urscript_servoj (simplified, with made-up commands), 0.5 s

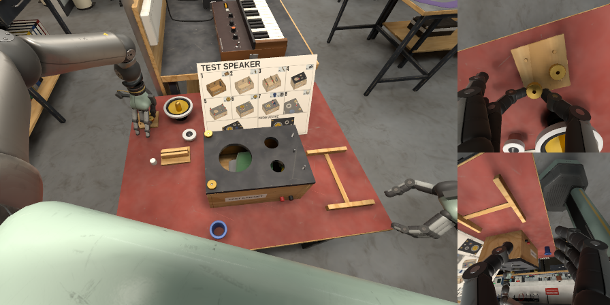R joints 111 92 -119 113 -73 30 -73, 363 -370 964, -6 57 -82, -99 -11 0, 70, tips 0 -45 145, 23 44 147, 0 43 147, -23 43 147. L joints 92 45 -123 62 -63 15 -69, 597 462 841, -1 1 -100, 100 2 -1, 19, tips 0 20 144, 23 -81 144, 0 -17 145, -23 -85 142. Torso joints 761. Base. Camera 122 15 1473, 52 12 -85, 23 -97 0
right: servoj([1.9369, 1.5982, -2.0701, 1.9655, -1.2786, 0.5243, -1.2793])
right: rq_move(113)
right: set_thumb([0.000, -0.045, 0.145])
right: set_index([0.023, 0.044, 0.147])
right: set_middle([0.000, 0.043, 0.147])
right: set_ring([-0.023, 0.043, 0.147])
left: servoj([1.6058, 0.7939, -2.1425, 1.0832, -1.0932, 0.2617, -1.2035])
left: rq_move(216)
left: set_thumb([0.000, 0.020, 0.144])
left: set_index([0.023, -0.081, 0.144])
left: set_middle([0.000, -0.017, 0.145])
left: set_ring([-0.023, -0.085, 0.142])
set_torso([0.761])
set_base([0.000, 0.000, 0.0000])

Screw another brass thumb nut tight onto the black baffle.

right: rq_move(112)
right: set_index([0.023, 0.043, 0.147])
right: set_ring([-0.023, 0.044, 0.147])
left: servoj([1.6706, 0.8160, -2.1341, 1.1228, -1.1559, 0.2622, -1.2078])
left: rq_move(246)
left: set_thumb([0.000, 0.001, 0.136])
left: set_index([0.023, -0.079, 0.144])
left: set_middle([0.000, 0.011, 0.132])
left: set_ring([-0.023, -0.088, 0.140])
set_base([0.000, 0.000, -0.0002])
